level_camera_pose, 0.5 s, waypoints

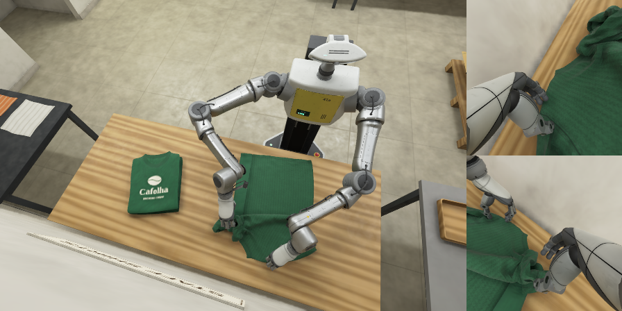R -66 1090 243, 11 99 2, -13 3 -99, 53, tips 13 16 134, 24 85 135, 6 86 135, -11 86 131. L 132 1190 74, 1 100 -2, 84 0 54, 45, tips 14 -20 134, 25 -82 135, 7 -82 136, -11 -81 131. Base. Camera 1220, -5 89 46, 100 6 0
R484773311511599502487503401053t500500500i500500500m500500500r500500500 L533797268501600498584500554045t500500500i500500500m500500500r500500500 B500500500

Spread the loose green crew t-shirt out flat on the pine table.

R483768310509600500487501401053 L533799269502600497582500557045m500500499
